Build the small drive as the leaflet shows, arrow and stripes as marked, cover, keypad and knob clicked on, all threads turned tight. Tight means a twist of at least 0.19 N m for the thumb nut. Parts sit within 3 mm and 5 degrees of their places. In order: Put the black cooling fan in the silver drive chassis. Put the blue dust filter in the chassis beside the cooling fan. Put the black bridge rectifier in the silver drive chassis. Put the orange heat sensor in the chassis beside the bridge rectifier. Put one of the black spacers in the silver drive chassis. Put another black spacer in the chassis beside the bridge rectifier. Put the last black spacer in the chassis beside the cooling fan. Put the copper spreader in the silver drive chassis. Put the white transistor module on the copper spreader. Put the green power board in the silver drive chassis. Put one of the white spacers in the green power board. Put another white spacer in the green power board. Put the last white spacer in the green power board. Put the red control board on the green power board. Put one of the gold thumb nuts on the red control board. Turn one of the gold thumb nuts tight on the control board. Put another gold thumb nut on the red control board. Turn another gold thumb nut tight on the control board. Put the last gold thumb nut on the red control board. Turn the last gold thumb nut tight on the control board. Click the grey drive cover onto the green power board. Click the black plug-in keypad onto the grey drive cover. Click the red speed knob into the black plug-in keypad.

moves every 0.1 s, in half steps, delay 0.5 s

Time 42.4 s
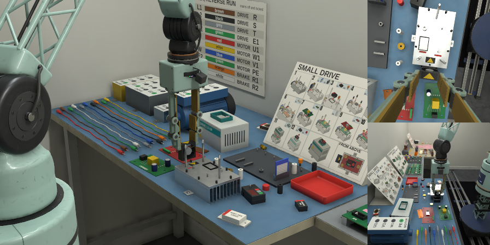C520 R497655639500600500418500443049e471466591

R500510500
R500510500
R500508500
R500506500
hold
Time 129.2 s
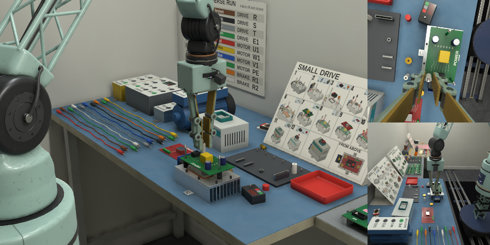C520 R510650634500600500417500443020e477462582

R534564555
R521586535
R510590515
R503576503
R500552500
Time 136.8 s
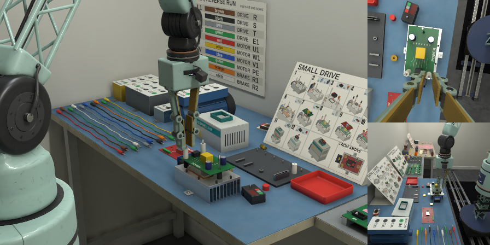C520 R498647625500600501417501444020e471458581

R624494512497500497500
R629496513
R629500516498500494500
R631502515498500494500
R628520514498500494500
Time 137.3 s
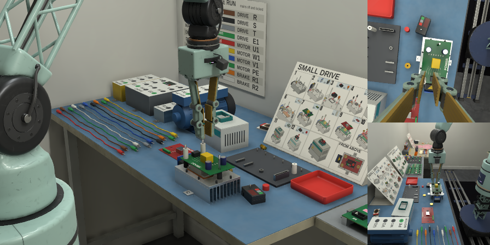C520 R515642627500600499417499444021e476457577

R629548513
R619574513499498493500
R603590512498498491500
R576584508
R549566506
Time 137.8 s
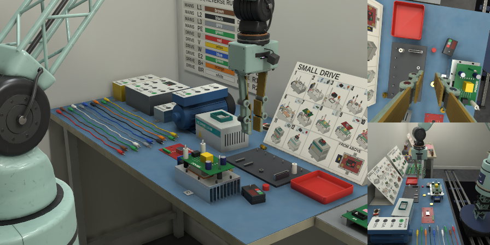C520 R550641631500600496417498444030e495468576

R525538503
R510516502
R500504500
hold
hold
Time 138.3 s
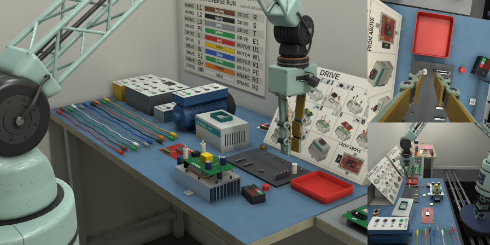C520 R577661634501600493417497444030e515491582

hold
R500512500
R499526498
R499532498
R500528500
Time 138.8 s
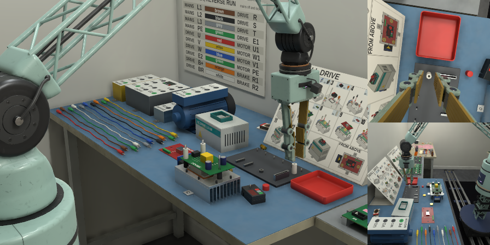C520 R579664634503600494417500444030e517494583

R500518500
R500508500
hold
R500500500500500500478
hold
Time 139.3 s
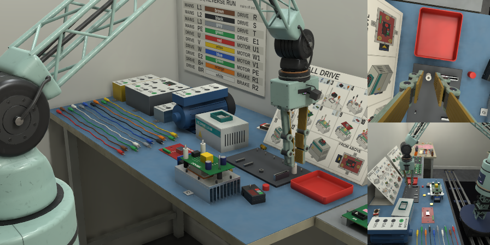C520 R578670634504600494417500444030e518497585

hold
hold
hold
hold
R500500500500500500494
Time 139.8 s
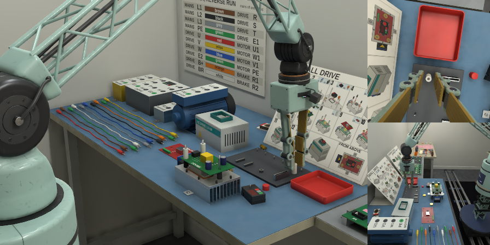C520 R578671634504600494417500444027e518499585

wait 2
R491460495500504500500
R476420489500510500500
R453396477500516500500
R434404466498522501500
R409406455498530504500
R394406450498536504500
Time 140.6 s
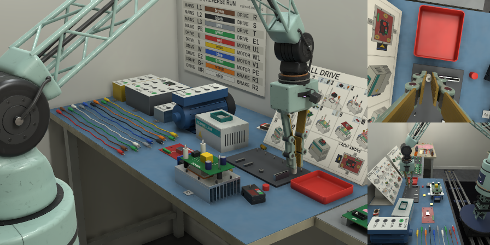C520 R578671634504600494417500444014e518499585

R388434445497538505500
R388464442495540507500
R389490443495540507500
R392502446495538507500
R404508452497532505500
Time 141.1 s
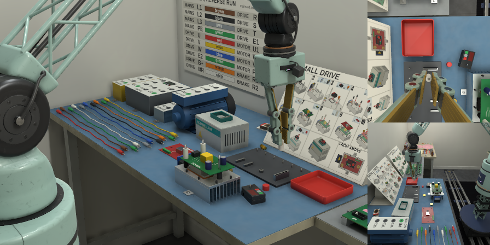C520 R564647627505600496409503459014e504474575

R421512461497526505500
R446516472497520505500
R468522483498512504500
R484518493498506504500
hold
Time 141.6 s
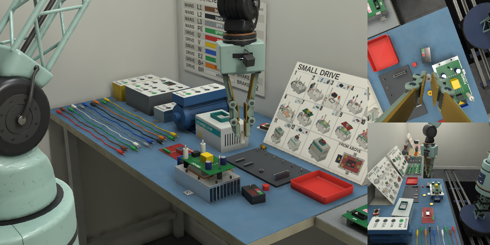C520 R534637612503600495400502495014e487456567

hold
hold
R500504500
R500506500
R500508500
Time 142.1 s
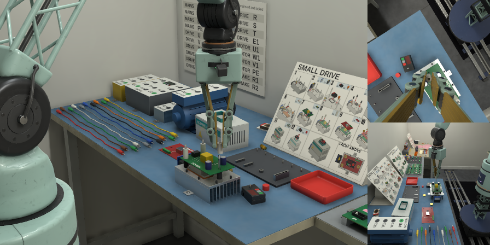C520 R521641605500600493401501510014e483454567

R500510500
R500512500
R500512500
R500512500
R500512500
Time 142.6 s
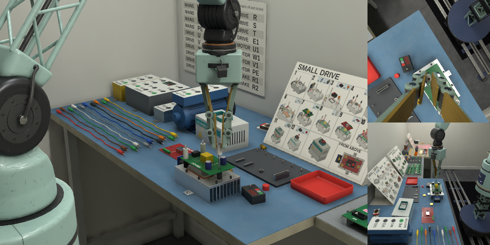C520 R521642605499600493401500510014e484455567

R500508500
hold
hold
R501508502
hold
